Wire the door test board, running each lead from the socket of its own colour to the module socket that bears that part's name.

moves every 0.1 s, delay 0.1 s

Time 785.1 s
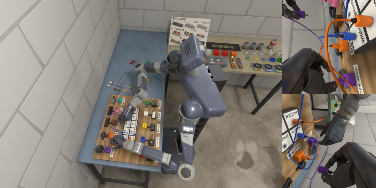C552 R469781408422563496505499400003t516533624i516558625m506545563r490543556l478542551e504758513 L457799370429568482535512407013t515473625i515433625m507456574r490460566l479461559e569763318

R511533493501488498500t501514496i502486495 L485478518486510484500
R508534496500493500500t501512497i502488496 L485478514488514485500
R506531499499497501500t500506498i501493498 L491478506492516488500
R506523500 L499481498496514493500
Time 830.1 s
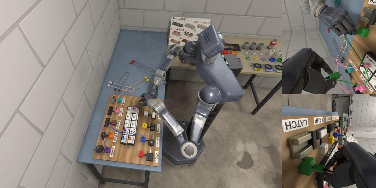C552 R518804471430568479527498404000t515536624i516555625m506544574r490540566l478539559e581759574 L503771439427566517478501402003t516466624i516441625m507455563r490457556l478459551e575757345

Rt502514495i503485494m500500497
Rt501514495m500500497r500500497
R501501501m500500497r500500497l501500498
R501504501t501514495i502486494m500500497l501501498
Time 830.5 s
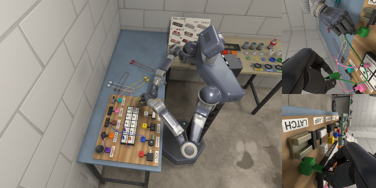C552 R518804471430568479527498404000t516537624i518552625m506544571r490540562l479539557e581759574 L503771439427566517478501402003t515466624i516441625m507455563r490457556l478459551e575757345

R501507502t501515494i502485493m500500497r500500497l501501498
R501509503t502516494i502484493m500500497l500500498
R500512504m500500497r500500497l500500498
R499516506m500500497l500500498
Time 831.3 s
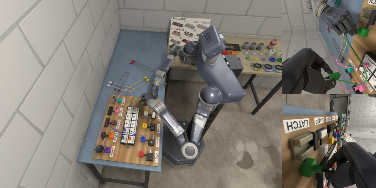C552 R518805470429566477527496404000t510541622i518550624m506544564r491541557l479540552e580757574 L503771439427566517478501402003t515466624i516441625m507455563r490457556l478459551e575757345

Rl500501499
R500514506r500501499
hold
hold
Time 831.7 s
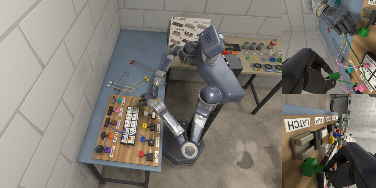C552 R518805470429566477527496404000t510542622i517550624m506545563r490542556l478542551e580757574 L503771439427566517478501402003t515466624i516441625m507455563r490457556l478459551e575757345

Rt507510497i503487495r500501499
Ri502488495
Rt506509497
Rt504507498i499490496
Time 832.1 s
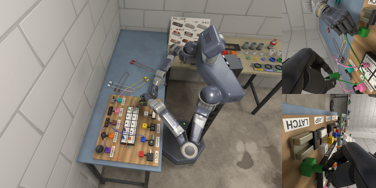C552 R518805470429566477527496404000t511542622i518551624m506545563r490543556l478542551e580757574 L503771439427566517478501402003t515466624i516441625m507455563r490457556l478459551e575757345

R500510506t506504499i501492497m500500501r500500501l500500501
R501506504t506496501i500502500m500499505r500499502l500500503
R501502502t506488502i499511500m500499509r500498505l501498507
R502498501t506486503i499514501m500499506r500498508l501498504
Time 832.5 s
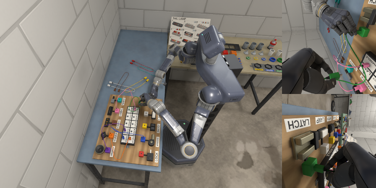C552 R518806471429567478527497404000t511540622i517553625m506544565r490542557l478542553e580758574 L503771439427566517478501402003t515466624i516441625m507455563r490457556l478459551e575757345

R502496500t503488502i498515501l500499503
Rt501494501m500500502l500500502
Rt500498500i499502500r500500502l500500502
Rm500500502r500500502
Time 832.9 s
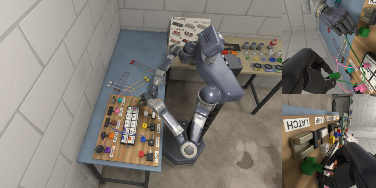C552 R518805471430568479527498404014t516527625i515568625m506544571r490540564l478540557e581758574 L503771439427566517478501402003t515466624i516441625m507455563r490457556l478459551e575757345

R501500499i500498500m500500502l500500501
Rm500500502
Rm500500502
Rl501499501
hold
R502499500 L500501499500499500500
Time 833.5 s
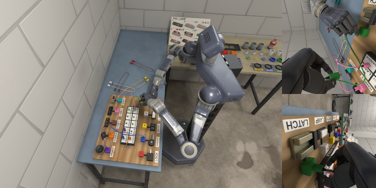C552 R518805471430568479527498404013t515527624i515567626m506543574r490540566l478540559e581759574 L503771439427566517478501402003t515466624i516441625m507455563r490457556l478459551e575757345

R507497502 L496505494500496500500
R513493504 L491511487501491500500
R521484505 L485520478501485500500
R525476503 L480528472501480501500
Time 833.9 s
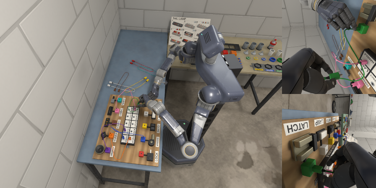C552 R521803471430568479527498404013t515527624i515567626m506543574r490540566l479539560e583758575 L501773436426566512485501401003t515466624i516441625m507455563r490457556l478459551e577759345

R518473493500499501500 L479531471501480501500
R508474479500498502500e495526485 L482532474501483501500t502490497i502510496
R497479462500498502500 L488533481501488501500t501488496i502512495
R491483450500498501500 L495532488501494501500t501489497i501510497
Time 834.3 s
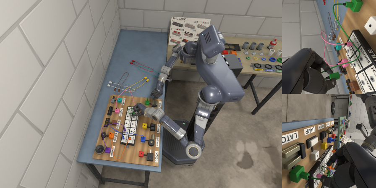C552 R528792468429567478528498404013t515527624i515567626m506543574r490540566l479539560e588761573 L492787423425565492513503401003t515466624i516442625m507455563r490457556l478459551e586770350

R493488446500498500500 L499530491501497502500t501491498i501508498
R498491449499498500500 L501528493t501492498
R501495461499497501500 L502520496501500501500
R502499475500497502500 L502512498
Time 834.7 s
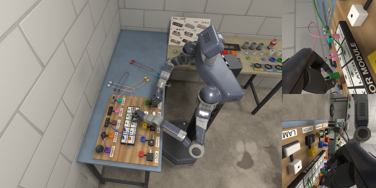C552 R525786445430567475531498405013t515527624i515567626m506543574r490540566l479539560e570781550 L490801419424564488520505402003t515466624i516441626m507455563r490457556l478459551e593776353

R501500489500499502500
R501500498 L501501501
hold
hold
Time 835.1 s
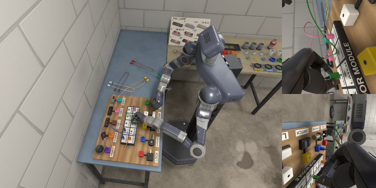C552 R525786438429566474533499406013t515527624i515567626m506543574r490540566l479539560e567783543 L490804418424564489519506402003t515466624i516441626m507455563r490457556l478459551e595775353

hold
hold
R500500501
hold
hold
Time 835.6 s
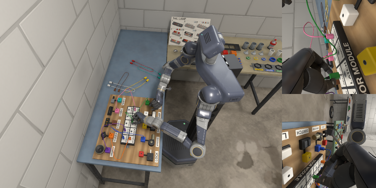C552 R525786439429565474533499406013t515527624i515567626m506543574r490540566l479539560e567783544 L490804418424564489519506402003t515466624i516441626m507455563r490457556l478459551e595775353

hold
L501501501t501490497i502511496
L501502501t501489497
L501503501
L501503500
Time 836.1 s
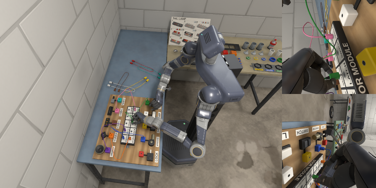C552 R525786439429565474533498406013t515527624i515567626m506543574r490540566l479539560e567783544 L490805418424564489519506402002t515466625i516442625m507455563r490457556l478459551e595776353

L501503500
L501503500
L501504501
L501504501
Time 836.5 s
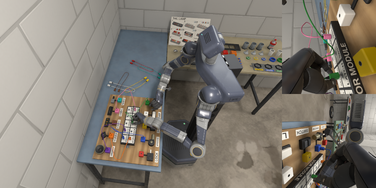C552 R525786439429565474533498406013t515527624i515567626m506543574r490540566l479539560e567783544 L490806418424564489519506402002t514466625i516442625m507455563r490457556l478459551e595776353

L501504500t503487495i502513495
Lt504484494i502515494
Lt505482494i503518493
Lt505480493i504520492
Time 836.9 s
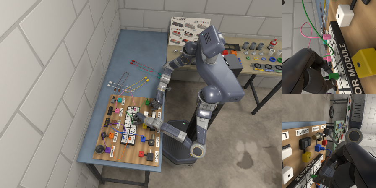C552 R525786439429565474533498406013t515527624i515567626m506543574r490540566l479539560e567783544 L490807418424564489519506402002t513465624i516442625m507455563r490457556l478459551e595776353

Lt506476490i505524489
L501504498t506475490i504525489
L501507495i502525488
L501508494
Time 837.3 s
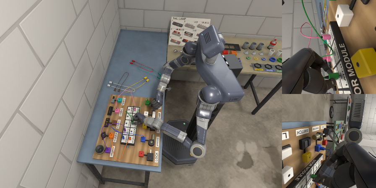C552 R525786439429565474533498406013t515527624i515567626m506543574r490540566l479539560e567783544 L490807418424564489519506402001t514464624i516441625m507455563r490457556l478459551e595776353

L501510494
L500512494
L500513494
hold
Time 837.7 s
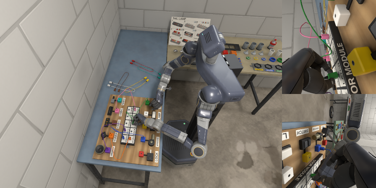C552 R525786439429565474533498406013t515527624i515567626m506543574r490540566l479539560e567783544 L491808417423563490519507402001t513463624i516441625m507455563r490457556l478459551e596775352

Lt505476490
hold
hold
hold
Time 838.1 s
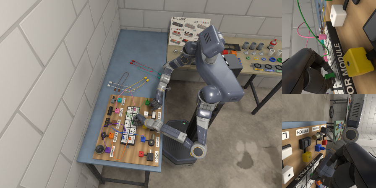C552 R525786439429565474533498406013t515527624i515567626m506543574r490540566l479539560e567783544 L491810417424564490519507402000t514463624i517440626m507455563r490457556l478459551e596774352

L499502497t503477490
L499501500
L499500501
L500500501
L500500501
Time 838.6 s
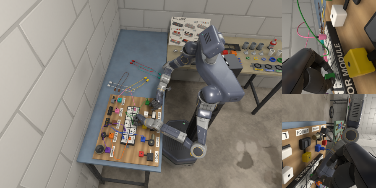C552 R525786439429565474533498406013t515527624i515567626m506543574r490540566l479539560e567783544 L490810417424564489519506402000t514463624i517440626m507455563r490457556l478459551e596775353

hold
hold
hold
Lt501488496i501514495
Lt501500500i500501500
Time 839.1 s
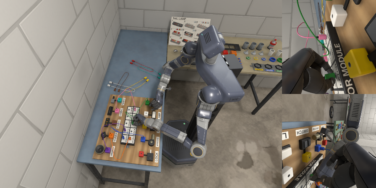C552 R525786439429565474533498406013t515527624i515567626m506543574r490540566l479539560e567783544 L490810417424564489519506402000t514463624i517440625m507455563r490457556l478459551e596776353

Lt500502500i500499500
Lt500502500i500497500
Lt500502500
Li500498500
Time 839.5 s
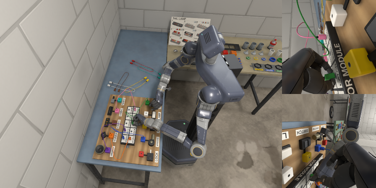C552 R525786439429565474533498406013t515527624i515567626m506543574r490540566l479539560e567783544 L490811417424564489519506402004t514466624i517438626m507455563r490457556l478459551e596776353

hold
R501499501 Lt501502500i499500500m500501505r500500503l501502502
Lt501502500m500502507r500502506l500502505
Lm500502507r500501504l501502505
Lm500502504r500502505l500501503
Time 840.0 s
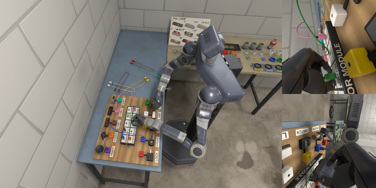C552 R525786439429565474533498406013t515527624i515567626m506543574r490540566l479539560e567783544 L490810417424564489519506402006t514468624i516437626m507457568r490458560l478461554e596776353

Lt501501501m500501503r500501504l500500502
Lm499500502r500502503l500500502
L500496501m499500502r500501503
L499490501m500499502l501500502
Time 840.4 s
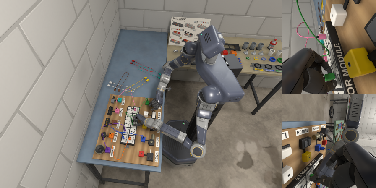C552 R525786439429565474533498406013t515527624i515567626m506543574r490540566l479539560e567783544 L490810417424564489519506402007t515469625i516437626m506458572r490460564l478461557e596776353

L498486501m500499502
L497484501
L498488501l500500501
hold
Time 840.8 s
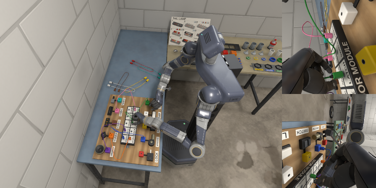C552 R525786439429565474533499406013t515527624i515567626m506543574r490540566l479539560e567783544 L489805418424564489519506402007t515469625i516437626m506457574r490460566l479461559e594775353

L501498500
hold
hold
L501500499t500493500i500506500
hold
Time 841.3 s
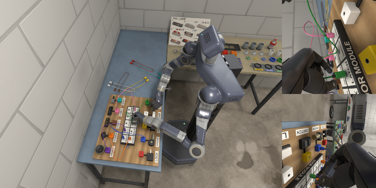C552 R525786439429565474533498406013t515527624i515567626m506543574r490540566l479539560e567783544 L489804418424564489519506402007t515469625i516437626m506457574r490460566l479461560e593775353

Li501506500
L502499500t500495499i501505499
Lt500499500i500502500
hold
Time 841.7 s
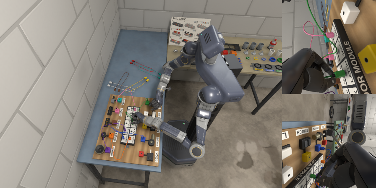C552 R525786439429565474533498406013t515527624i515567626m506543574r490540566l479539560e567783544 L489804417424564489519506402000t515462625i516443626m506457574r490460566l479461560e593775352

L501500501
L501502500
L501504500
L501505499t500500499
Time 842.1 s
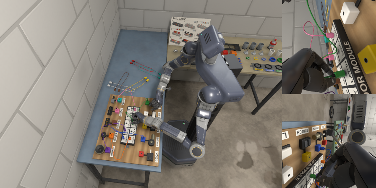C552 R525786439429565474533498406013t515527624i515567626m506543574r490540566l479539560e567783544 L489804417424564489519506402000t515463625i516443626m506457574r490460566l479461560e594775352

L501507499i500502499
L501509498
L501511498
L501511497i501504499
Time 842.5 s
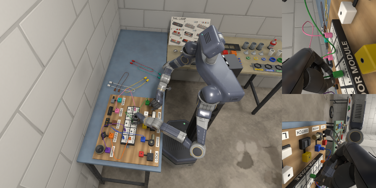C552 R525786439429565474533498406013t515527624i515567626m506543574r490540566l479539560e567783544 L489806417423563489519506402000t514463624i516442626m506457574r490460566l479461560e594774352

L501511497t502499500
Lt503494499i502511497
Lt501490497i502515495m500500497r500500498l500499498
L501501498t501490497i502516495r500500497l501500497
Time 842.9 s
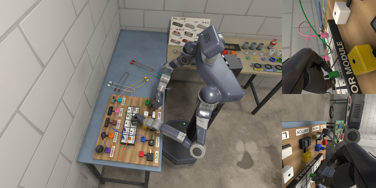C552 R525786439429565474533498406013t515527624i515567626m506543574r490540566l479539560e567783544 L489809417424564489519506402001t515464624i516439627m506457574r490460566l479461560e594775352

Lt501489496i503517494m500500497
Lt501491497i502513496l501500499
L501500499t501497499i501504499m500500501r500500501l500500501
L501499499t500501500i500499500r500500502
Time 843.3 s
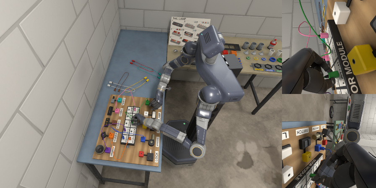C552 R525786439429565474533498406013t515527624i515567626m506543574r490540566l479539560e567783544 L489809417424564489519506402000t514463624i515439627m506456571r490460563l479461557e594775352

L501498500t500502500i500498500
L501497501t500504500i499497500l500500501
Lt500505500i499496499
Lt500507500i499494499m500500501l500500501
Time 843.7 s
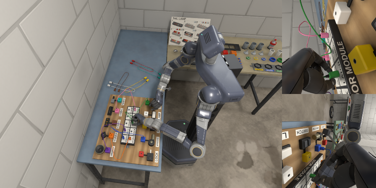C552 R525786439429565474533498406013t515527624i515567626m506543574r490540566l479539560e567783544 L489808417424564489519506402005t514466624i515436627m506456572r490460565l479461558e594775353

Lt501506500i500496499r500500501
Li500499499m500500501
Lm500500501
Li500501500
R501499501 L502499501
